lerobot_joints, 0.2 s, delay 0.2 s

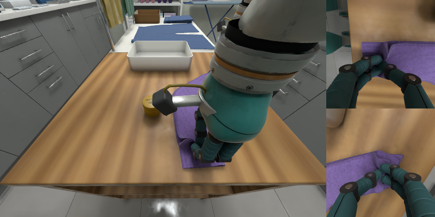R joints 75 49 -71 79 78 -75 111, 551 -206 28, 8 2 -100, 42 -91 2, 0, tips 0 -5 146, 12 7 148, -12 7 146. L joints 116 13 -111 108 -87 48 115, 278 -73 30, 1 -1 -100, 100 2 1, 0, tips 0 4 146, 12 -7 147, -12 -6 147. Torso joints 478. Base. Head 0 48. Camera 187 0 230, 67 0 -74, 0 -100 0
{"right_j1.pos": 75.0, "right_j2.pos": 49.0, "right_j3.pos": -71.0, "right_j4.pos": 79.0, "right_j5.pos": 78.4, "right_j6.pos": -75.4, "right_j7.pos": 111.0, "right_grip.pos": 0, "right_thumb_x.pos": 0.0, "right_thumb_y.pos": -5.0, "right_thumb_z.pos": 146.3, "right_index_x.pos": 11.5, "right_index_y.pos": 7.1, "right_index_z.pos": 148.3, "right_middle_x.pos": -11.5, "right_middle_y.pos": 7.3, "right_middle_z.pos": 146.5, "left_j1.pos": 116.1, "left_j2.pos": 13.0, "left_j3.pos": -110.7, "left_j4.pos": 108.0, "left_j5.pos": -87.5, "left_j6.pos": 48.4, "left_j7.pos": 115.1, "left_grip.pos": 0, "left_thumb_x.pos": 0.0, "left_thumb_y.pos": 4.2, "left_thumb_z.pos": 145.9, "left_index_x.pos": 11.5, "left_index_y.pos": -6.5, "left_index_z.pos": 146.9, "left_middle_x.pos": -11.5, "left_middle_y.pos": -6.0, "left_middle_z.pos": 146.9, "t1.pos": 478.2, "forward.pos": 0.0, "left.pos": 0.0, "turn_left.pos": 0.0, "pan.pos": 0.0, "tilt.pos": 48.1}

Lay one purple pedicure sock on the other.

{"right_j1.pos": 74.4, "right_j2.pos": 49.1, "right_j3.pos": -71.0, "right_j4.pos": 78.8, "right_j5.pos": 78.1, "right_j6.pos": -74.7, "right_j7.pos": 110.1, "right_grip.pos": 0, "right_thumb_x.pos": 0.0, "right_thumb_y.pos": 12.9, "right_thumb_z.pos": 136.5, "right_index_x.pos": 11.5, "right_index_y.pos": -10.1, "right_index_z.pos": 140.4, "right_middle_x.pos": -11.5, "right_middle_y.pos": -3.8, "right_middle_z.pos": 140.9, "left_j1.pos": 115.4, "left_j2.pos": 12.0, "left_j3.pos": -110.9, "left_j4.pos": 107.2, "left_j5.pos": -88.2, "left_j6.pos": 48.1, "left_j7.pos": 116.0, "left_grip.pos": 0, "left_thumb_x.pos": 0.0, "left_thumb_y.pos": -12.2, "left_thumb_z.pos": 137.4, "left_index_x.pos": 11.5, "left_index_y.pos": 6.6, "left_index_z.pos": 141.3, "left_middle_x.pos": -11.5, "left_middle_y.pos": 6.2, "left_middle_z.pos": 141.3, "t1.pos": 478.2, "forward.pos": 0.0, "left.pos": 0.0, "turn_left.pos": 0.0, "pan.pos": 0.0, "tilt.pos": 48.0}
